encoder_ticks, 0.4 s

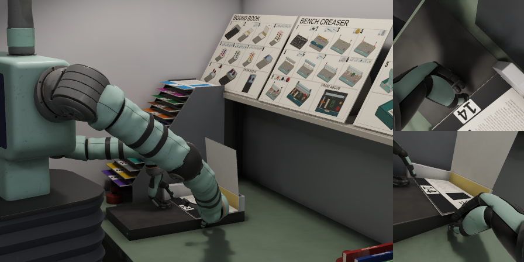R joints 54 19 -89 43 30 15 69, 547 -11 846, 3 58 -81, 89 35 29, 5, tips 13 30 105, 18 48 106, 3 48 105. L joints 34 19 -35 76 58 -97 -124, 526 149 881, 76 -12 -64, 63 -11 77, 11, tips 12 -28 104, 17 -51 105, 4 -51 105. Torso joints 390. Base. Camera -561 -1433 1507, 59 78 -20, 80 -60 0
2657,2267,1034,2540,2387,2224,2836,5,13,30,105,18,48,106,3,48,105,2431,2266,1653,2909,2703,950,637,11,12,-28,104,17,-51,105,4,-51,105,390,0,0,2048

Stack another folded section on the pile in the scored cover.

2660,2262,1032,2538,2388,2221,2839,10,13,30,105,19,58,107,3,49,105,2439,2265,1658,2962,2778,810,700,12,13,-28,104,17,-52,105,3,-52,105,390,0,0,2048
